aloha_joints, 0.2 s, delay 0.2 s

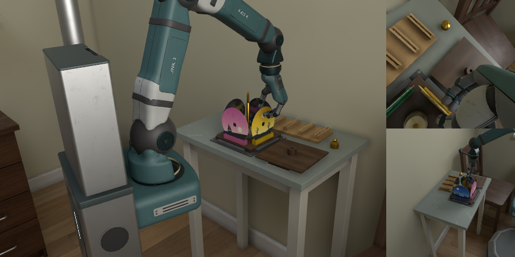R joints -11 12 110 56 84, 492 121 132, -14 58 -80, 26 -76 -60, 15, tips 15 31 124, 23 62 125, 6 61 125. Torso joints 475. Base. Camera -214 -798 565, 40 83 -39, 89 -46 -6
[-0.196, 0.206, 1.925, 0.971, 1.470, 0.16, 0.015, 0.031, 0.124, 0.023, 0.062, 0.125, 0.006, 0.061, 0.125, 0.475, 0.000, 0.000, 0.000]

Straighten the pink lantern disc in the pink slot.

[-0.196, 0.174, 1.892, 1.026, 1.427, 0.21, 0.015, 0.030, 0.124, 0.023, 0.064, 0.125, 0.006, 0.064, 0.125, 0.475, 0.000, 0.000, 0.000]
